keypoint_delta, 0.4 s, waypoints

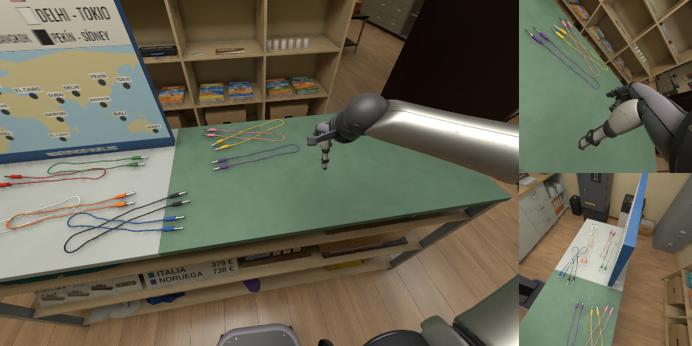R 158 371 398, 0 100 0, -10 0 99, 61, tips 13 -10 103, 13 88 104, 5 38 70, -9 35 71. Base. Head -6 49. Camera 589, 0 75 66, 100 0 0

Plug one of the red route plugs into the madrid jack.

R498501500499499507500499495t500504501i500495501m500498492r501499485
